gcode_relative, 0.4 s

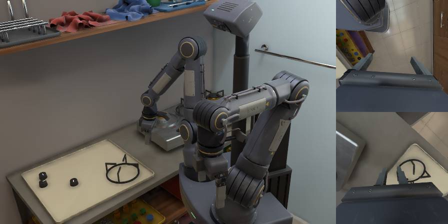R 223 -403 935, 10 -7 -99, 49 87 -1, 28. L 218 307 1168, 0 0 -100, 0 100 0, 110. Base. Camera 531 1015 1781, -25 -86 -44, -95 30 -5

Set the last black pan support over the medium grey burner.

T1 G91 G1 X58.2 Y43.7 Z-19.7 A0.1 B0.4 C5.2 S27.6
T2 G91 G1 X0.3 Y0.1 Z-0.1
